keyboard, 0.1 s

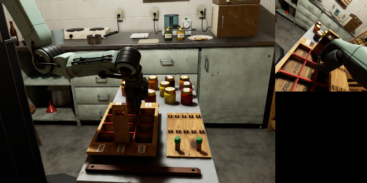R -33 442 914, -1 100 4, 23 -3 97, 14, tips 19 40 149, 31 73 150, 8 73 150, -13 48 80. Base. Camera 531, -2 38 92, 100 5 0

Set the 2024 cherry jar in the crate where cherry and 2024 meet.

> d9 r4 s1 e1
